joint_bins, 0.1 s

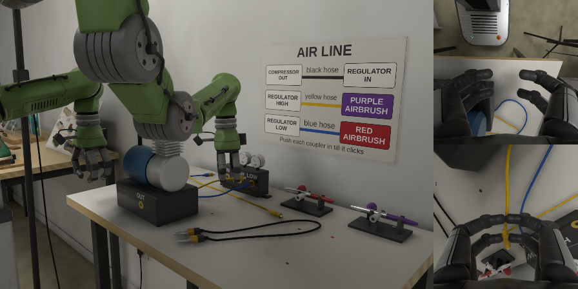R joints -23 6 30 67 125 135 102, 491 -46 63, -2 -10 -100, 65 75 -9, 0, tips 18 -7 130, 18 6 130, -18 10 129, -18 -11 129. L joints 0 -61 39 122 44 -125 -46, 214 197 80, 0 0 -100, 0 100 0, 39, tips 19 28 131, 18 -28 131, -18 -28 131, -18 28 131. Torso joints 817. Base. Camera -195 -702 362, 68 70 -20, 72 -70 0

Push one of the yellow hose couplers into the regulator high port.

121 134 124 121 130 118 117 0 128 128 128 128 128 128 128 128 128 128 128 128 128 128 128 128 128 128 128 79 128 128 128 128 128 128 128 128 128 128 128 128 128 128 128 128
